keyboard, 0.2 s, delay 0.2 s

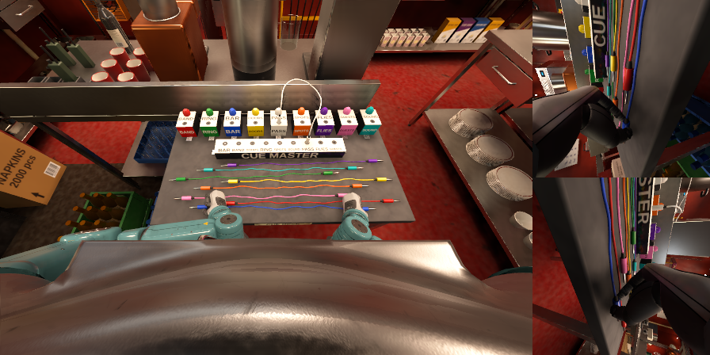R 329 600 193, 70 71 5, -7 -1 100, 3, tips 15 34 123, 16 61 124, 7 44 69. L -213 600 201, -71 71 3, -4 1 -100, 4, tips 15 -34 123, 15 -63 125, 7 -44 69. Base. Head 0 62. Camera 612, 0 88 47, 100 0 0

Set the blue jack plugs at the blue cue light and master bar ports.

R> w1 x3 thumb 0 3 0 index 0 -2 0 middle 0 0 -2 L> x4 thumb 0 -1 0 index 0 1 0 middle 0 0 -2
